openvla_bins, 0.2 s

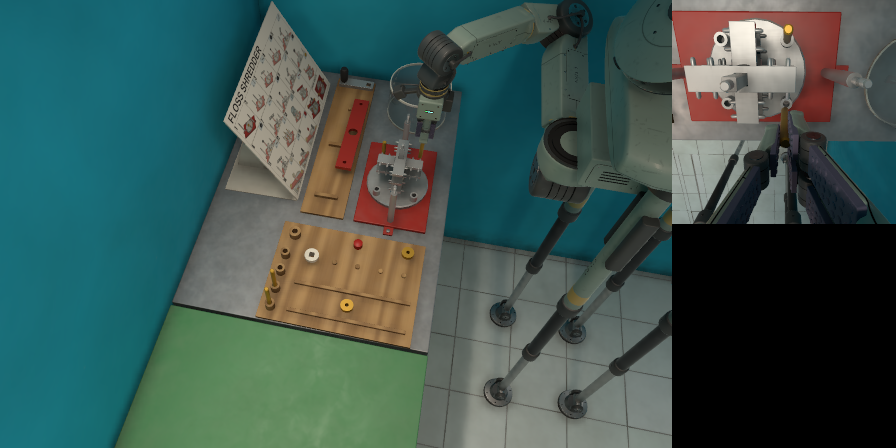R 210 -213 1372, 0 54 84, 20 -83 53, 7. Base. Camera 2009, 0 -54 -84

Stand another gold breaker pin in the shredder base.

129 135 141 128 128 129 0 128 128 128
